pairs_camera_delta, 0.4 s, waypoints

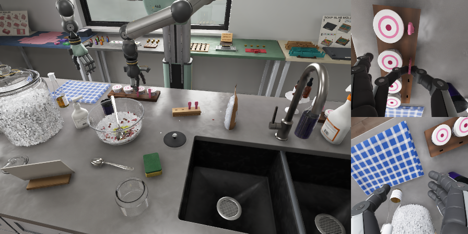R -522 -275 1189, 3 79 61, 87 27 -40, 78, tips 0 -50 145, 23 46 147, 0 46 147, -23 47 147. L -228 -170 1217, 3 79 61, -19 60 -77, 0, tips 0 10 145, 23 -78 145, 0 -7 146, -23 -87 141. Base. Camera 1597, -3 -79 -62

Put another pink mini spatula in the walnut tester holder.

R: position x=+0 y=+0 z=+0 grip=+1 thumb thumb_x=+0 thumb_y=+0 thumb_z=+0 index index_x=+0 index_y=+0 index_z=+0 middle middle_x=+0 middle_y=+0 middle_z=+0 ring ring_x=+0 ring_y=+0 ring_z=+0 | L: position x=-1 y=+1 z=+1 thumb thumb_x=+0 thumb_y=-7 thumb_z=-4 index index_x=+0 index_y=+0 index_z=+0 middle middle_x=+0 middle_y=+12 middle_z=-6 ring ring_x=+0 ring_y=+0 ring_z=+0 | base forward=+0 left=+0 turn_left=+0.0
